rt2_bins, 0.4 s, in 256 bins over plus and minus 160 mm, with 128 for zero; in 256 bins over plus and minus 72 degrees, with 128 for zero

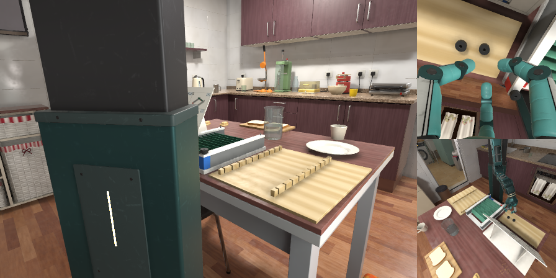R 511 221 134, 0 0 -100, -70 -72 1, 39, tips 0 -28 152, 24 14 152, -24 14 152. Base. Camera -450 -238 322, 93 25 -26, 26 -97 -2

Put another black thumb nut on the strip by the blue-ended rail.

0 142 168 128 128 128 140 187 128 128 128 128 128 128 128 128 128 128 128 128
